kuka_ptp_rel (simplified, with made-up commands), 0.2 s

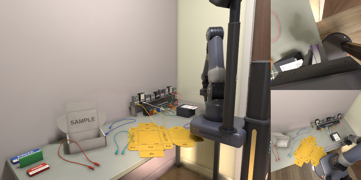R joints 52 25 121 -16 25 54, 242 -272 112, 1 -20 -98, -100 3 -1, 25. Torso joints 530. Base. Camera -407 1166 549, 70 -69 -20, -70 -71 -4

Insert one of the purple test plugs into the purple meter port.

PTP_REL {A1 -0.29, A2 3.16, A3 0.85, A4 -2.80, A5 -3.76, A6 3.35}
GRIP(22.1)
